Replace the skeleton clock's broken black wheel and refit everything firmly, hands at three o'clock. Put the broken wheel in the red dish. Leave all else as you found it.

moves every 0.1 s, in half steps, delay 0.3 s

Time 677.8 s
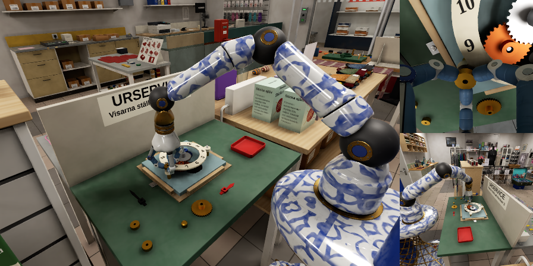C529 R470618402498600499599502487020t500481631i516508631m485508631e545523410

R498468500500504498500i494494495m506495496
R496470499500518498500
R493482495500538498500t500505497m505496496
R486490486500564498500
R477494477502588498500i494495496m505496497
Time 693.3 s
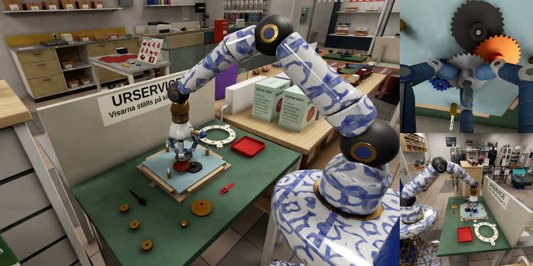C529 R481621425499600500413499451025t500479633i517510632m483510632e545516402

R500498500t500504500i501500500m504497500
R500498500t500499500i499499500m500499500
Rt500504496i492495494m506496495
R500496500t500508494i486492490m511493491
R500488500t500509494m512493491
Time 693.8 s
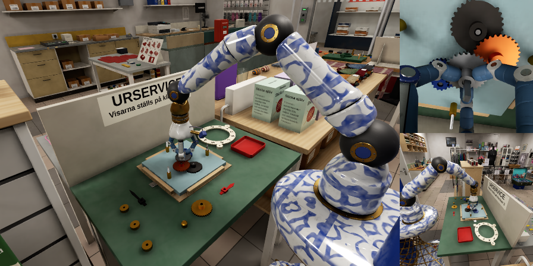C529 R481621425499600500413499451017t500484633i515509633m487508633e545516402

R500476500t500509494i487493490m513493490
R500460502t500510493i485492489m514492489
R500446502
R500436502t500509494i487493490m513493490
R500436500t500510494i485492489m515492489
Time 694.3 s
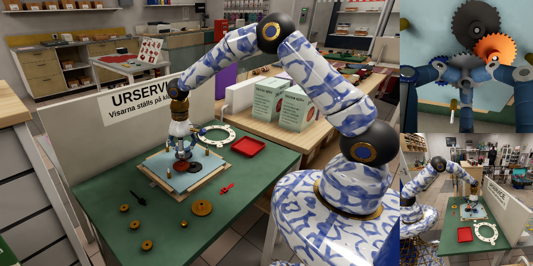C529 R481618425499600500413499451014t500485632i513507632m487507632e546515402

R500448500498500500500t500509494i487493490m513493490
R500462500t500510493i485492489m515492488
R500478502t500511492i484491487m516491487
hold
R500498500
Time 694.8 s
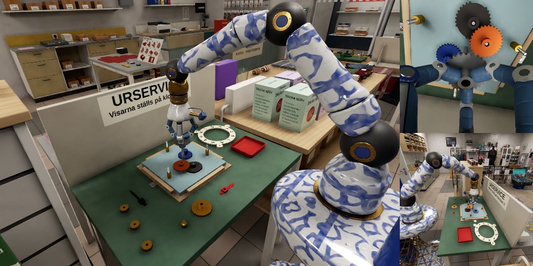C529 R481603425499600499413499451014t500485632i513507632m487507632e550510399

Ri484491488
R499498496
R496494484
R493490467502500502500
R488492439
R480500416
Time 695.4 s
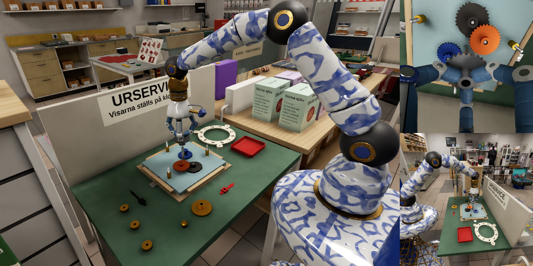C529 R481601425499600499413499451014t500485632i513507632m487507632e551509399

R477508406
R478514402
R478518402
R476524402
R479532404
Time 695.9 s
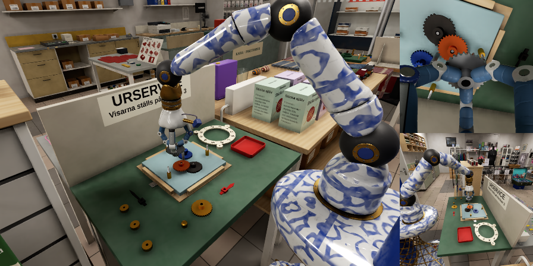C529 R476602406499600500413499451014t500485632i513507632m487507632e549506391

R479536408
R480544412
R483552420
R487560435
R492562455e466532491
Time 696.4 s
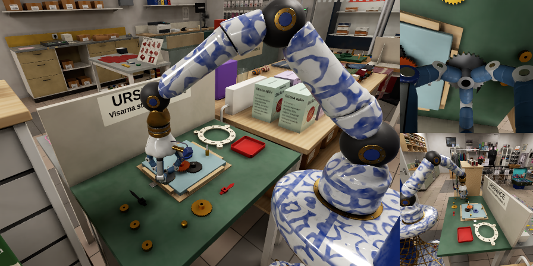C529 R471610380499600500413499451014t500485632i513507632m487507632e542508382

R495550477
R499534492
R502522500
R500516500
R500508500
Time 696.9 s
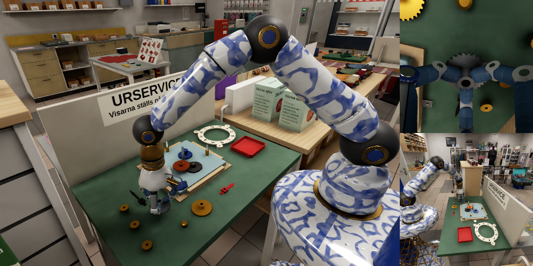C529 R468625367499600500413499451014t500485632i513507632m487507632e533515377

hold
hold
Rt500508495i488493491m513493490
R500502502t500503498i495497497m505498497
Rt500499500i500500501m500500501
Rt500498500i501501500m499501500
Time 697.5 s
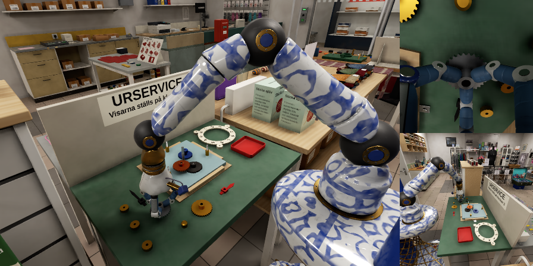C529 R468627367498600500413498451014t500485631i513507632m487507631e532517377

Rt500498500i502501500m498501500
Rt500498500i502501500m498501500
Rt500494500i505503500m494503500
R502496500t500491500i508505500m492505500
R500480500t500493501
